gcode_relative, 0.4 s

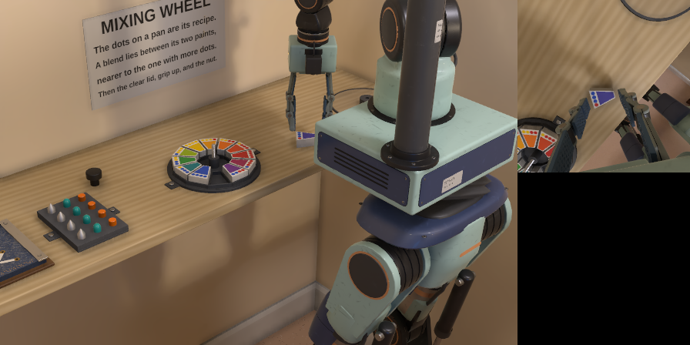R 354 -77 57, 1 0 -100, -65 -76 -1, 56. Base. Camera -773 1053 861, 65 -57 -51, -66 -75 1

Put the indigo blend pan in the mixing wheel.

G91 G1 X-0.4 Y1.1 Z-16.8
